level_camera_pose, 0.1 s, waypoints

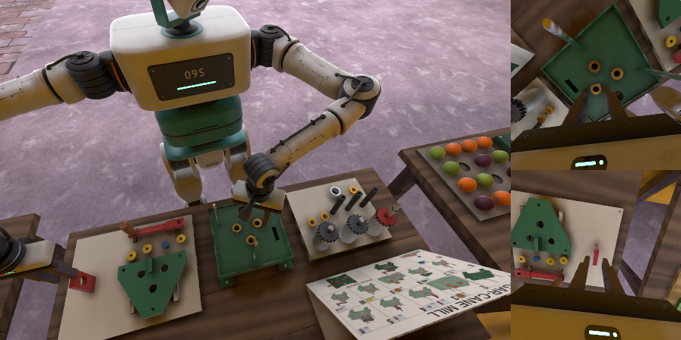R -479 640 121, 0 100 0, -97 0 -25, 30. L 19 659 288, 0 100 -1, -97 0 25, 40. Base. Camera 760, 1 81 59, 100 -2 0
R380660280500600500403500475030 L505665322500600499403500525040 B500500500

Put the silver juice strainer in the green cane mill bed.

R380660280500600500403500474030 L505646322501600500404501526040
